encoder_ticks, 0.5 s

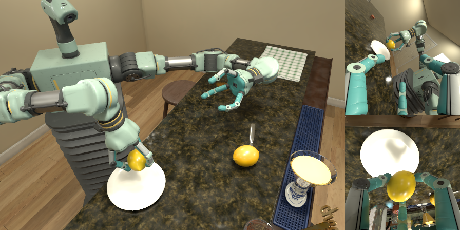R joints 112 -7 -90 67 -99 96 122, 493 186 1221, 9 26 -96, -27 94 23, 53, tips 0 -35 146, 30 17 146, -29 17 146. L joints -28 84 46 80 -47 109 -115, 371 457 1311, 27 -96 -6, -9 -8 99, 86, tips 0 51 146, 44 -25 146, -44 -25 146. Torso joints 454. Camera 915 199 1741, -74 16 -65, 25 97 -4
3317,1965,1028,2815,917,3135,3438,53,0,-35,146,30,17,146,-29,17,146,1728,3002,2570,2960,1509,3292,738,86,0,51,146,44,-25,146,-44,-25,146,454

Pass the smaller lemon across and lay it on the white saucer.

3278,1961,963,2856,869,3112,3478,38,0,-20,142,12,6,139,-12,6,140,1729,3001,2571,2962,1508,3291,740,86,0,51,146,44,-26,146,-44,-26,146,454
